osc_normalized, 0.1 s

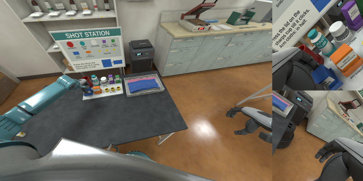R 357 -377 203, 0 0 -100, 100 -1 0, 62, tips 15 8 124, 21 86 125, 4 85 125. L 476 488 59, 1 2 -100, -91 -41 -2, 30, tips 15 -24 124, 21 -69 125, 4 -69 125. Base. Camera 125 17 610, 61 14 -78, 22 -98 0

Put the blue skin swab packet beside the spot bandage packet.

[0.000, 0.000, 0.000, 0.000, 0.000, 0.000, -0.31, 0.000, 0.000, 0.000, 0.000, 0.000, 0.000, 0.000, 0.000, 0.000, 0.000, 0.000, -0.008, 0.000, 0.000, 0.000, 0.70, 0.000, 0.000, 0.000, 0.000, 0.000, 0.000, 0.000, 0.000, 0.000, 0.000, 0.000, 0.000]
